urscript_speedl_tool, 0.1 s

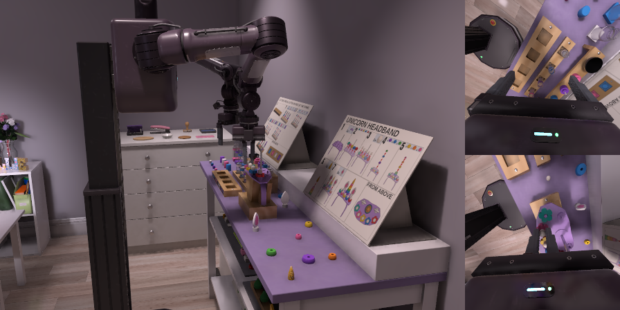R 54 337 1352, 0 100 0, 100 0 -5, 12. L -7 331 1675, 0 100 -1, 75 1 66, 110. Base. Camera 514, 0 23 97, 100 1 0

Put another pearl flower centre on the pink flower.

speedl(in_tool([-0.002, -0.003, 0.013, -0.05, 0.05, 0.00]), a=5) # right
rq_move(203) # right
speedl(in_tool([0.000, 0.000, 0.000, 0.00, 0.00, 0.00]), a=5) # left
rq_move(0) # left
set_base([0.000, 0.000, 0.00])
